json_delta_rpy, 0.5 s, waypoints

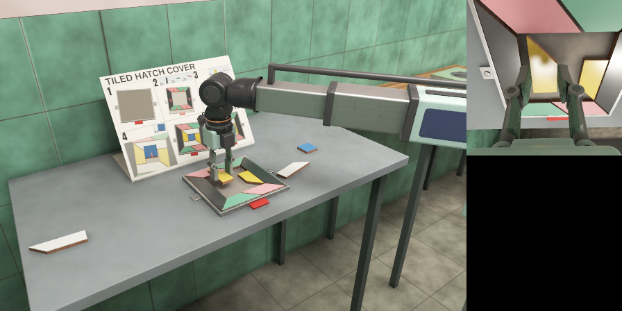R 497 -581 883, -1 0 -100, -100 -1 1, 33. Base. Camera 930 160 1384, -47 -75 -47, -84 55 -3

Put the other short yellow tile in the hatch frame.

{"arm": {"position": {"x": 12.5, "y": 4.5, "z": -4.8}, "rotation": {"roll": 0.4, "pitch": -0.6, "yaw": -1.3}, "grip": 0.30}, "base": {"forward": 0.0, "left": 0.1, "turn_left": 0.0}}
